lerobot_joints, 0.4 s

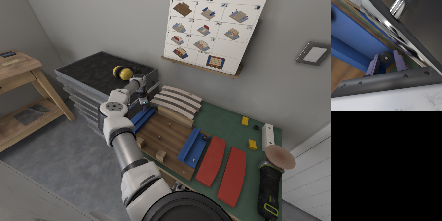R joints -60 91 110 50 76 76 60, 781 407 42, 0 0 -100, 74 68 0, 38. Torso joints 668. Base. Head 22 45. Camera 245 30 662, 66 27 -71, 37 -93 0
{"j1.pos": -60.4, "j2.pos": 91.4, "j3.pos": 110.0, "j4.pos": 49.8, "j5.pos": 75.7, "j6.pos": 75.8, "j7.pos": 60.2, "grip.pos": 35, "t1.pos": 668.2, "forward.pos": 0.0, "left.pos": 0.0, "turn_left.pos": 0.0, "pan.pos": 22.0, "tilt.pos": 44.9}

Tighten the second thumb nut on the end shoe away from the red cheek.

{"j1.pos": -59.8, "j2.pos": 92.1, "j3.pos": 112.2, "j4.pos": 49.2, "j5.pos": 73.4, "j6.pos": 75.0, "j7.pos": 12.9, "grip.pos": 35, "t1.pos": 668.1, "forward.pos": 0.0, "left.pos": 0.0, "turn_left.pos": 0.0, "pan.pos": 21.9, "tilt.pos": 44.9}
